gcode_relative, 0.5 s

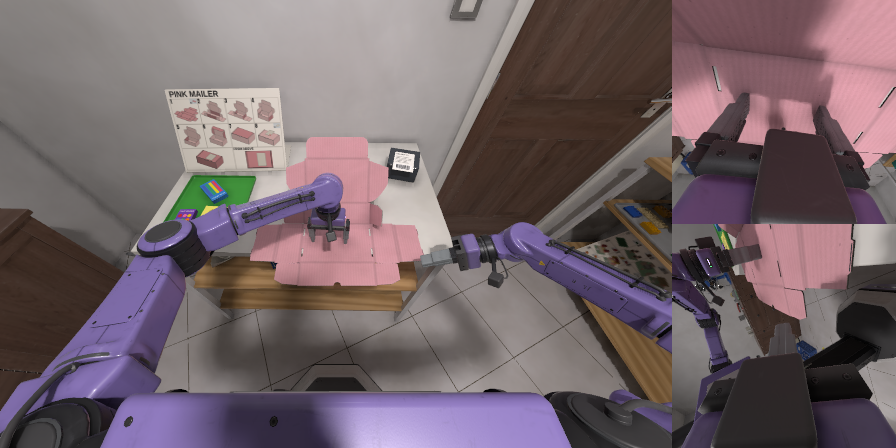R 415 -241 77, 3 88 -47, -3 -47 -88, 0. L 533 21 15, 0 0 -100, -8 -100 0, 93. Base. Head 0 52. Camera 124 0 610, 62 0 -79, 0 -100 0

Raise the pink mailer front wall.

T1 G91 G1 X-55.9 Y40.5 Z-67.3 A19.3 B-1.0 C-5.8 S0.1
T2 G91 G1 X0.5 Y-0.2 Z-0.8 A0.0 B0.0 C0.0 S94.0
